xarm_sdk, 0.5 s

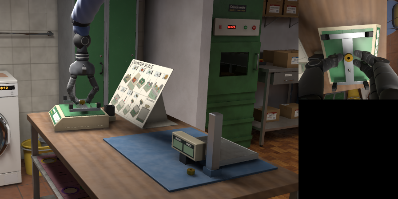R 698 127 119, 0 0 -100, -94 33 0, 29, tips 0 -27 176, 15 25 178, -15 25 178. Base. Camera 44 -1461 493, 53 82 -21, 85 -53 3
arm.set_servo_cartesian([698.2, 127.5, 118.7, -180.0, -0.3, -109.3])
arm.set_gripper_position(163)
arm.move_thumb(0.0, -26.6, 176.0)
arm.move_index(15.2, 25.2, 177.7)
arm.move_middle(-15.2, 25.2, 177.7)
base.move(0.0, 0.0, 0.0)

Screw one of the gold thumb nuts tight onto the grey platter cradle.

arm.set_servo_cartesian([698.2, 129.3, 120.7, -180.1, -0.2, -54.0])
arm.move_thumb(0.0, -26.7, 176.0)
arm.move_index(15.2, 25.6, 177.6)
arm.move_middle(-15.2, 25.3, 177.6)
